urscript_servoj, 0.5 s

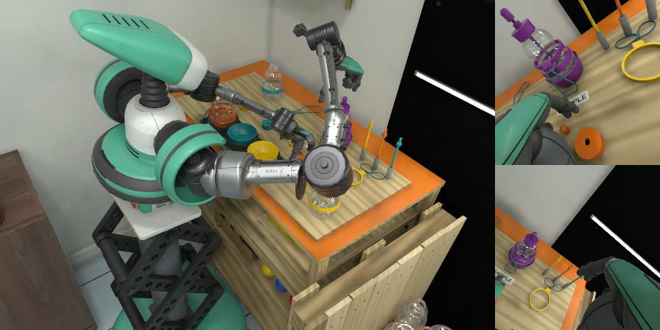R joints 115 55 -72 106 82 -96 49, 486 -198 1244, 1 0 -100, 100 1 1, 96, tips 15 -12 123, 23 106 124, 6 106 125, -10 40 67, -22 39 60. L joints 75 10 -84 91 34 -92 88, 505 -73 916, 0 -1 -100, -99 -17 0, 95, tips 15 8 124, 23 -101 125, 6 -102 125, -10 -40 67, -22 -39 60. Torso joints 278. Base. Camera -295 -858 1848, 44 61 -66, 82 -57 2
servoj([2.0103, 0.9524, -1.2594, 1.8538, 1.4230, -1.6766, 0.8613]) # right
rq_move(0) # right
set_thumb([0.015, -0.012, 0.123]) # right
set_index([0.023, 0.106, 0.124]) # right
set_middle([0.006, 0.106, 0.125]) # right
set_ring([-0.010, 0.040, 0.067]) # right
set_little([-0.022, 0.039, 0.060]) # right
servoj([1.3155, 0.1742, -1.4576, 1.5909, 0.5858, -1.6014, 1.5341]) # left
rq_move(3) # left
set_thumb([0.015, 0.008, 0.124]) # left
set_index([0.023, -0.101, 0.125]) # left
set_middle([0.006, -0.102, 0.125]) # left
set_ring([-0.010, -0.040, 0.067]) # left
set_little([-0.022, -0.039, 0.060]) # left
set_torso([0.278])
set_base([0.000, 0.000, 0.0000])

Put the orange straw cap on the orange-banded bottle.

servoj([2.0113, 0.9517, -1.2590, 1.8529, 1.4235, -1.6774, 0.8609]) # right
set_little([-0.021, 0.039, 0.060]) # right
servoj([1.2851, 0.1710, -1.4944, 1.5600, 0.5543, -1.5522, 1.5538]) # left
rq_move(57) # left
set_thumb([0.015, -0.004, 0.124]) # left
set_index([0.024, -0.091, 0.125]) # left
set_middle([0.006, -0.093, 0.125]) # left
set_little([-0.022, -0.039, 0.059]) # left
set_base([0.000, 0.000, -0.0002])
